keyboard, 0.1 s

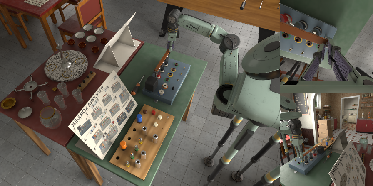R 191 1027 1174, 0 100 1, 11 -1 99, 7. Base. Camera 1189, -1 79 61, 100 2 0

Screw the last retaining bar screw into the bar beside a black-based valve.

> a1 w1 q13 z15
